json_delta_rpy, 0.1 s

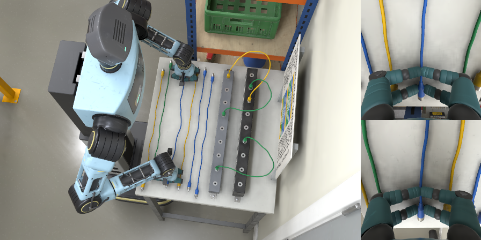R 219 -201 -8, 1 0 -100, 100 -1 1, 0, tips 19 -5 106, 19 5 106, -19 11 106, -19 -11 106. L 225 250 -9, 1 0 -100, -100 1 -1, 0, tips 19 5 106, 19 -5 106, -19 -10 107, -19 12 106. Base. Camera 406 -585 1849, -9 32 -94, 99 14 -4

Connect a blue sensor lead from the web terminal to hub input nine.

{"right": {"position": {"x": 0.0, "y": 0.7, "z": 4.7}}, "left": {"position": {"x": 0.3, "y": -0.7, "z": 4.6}}}
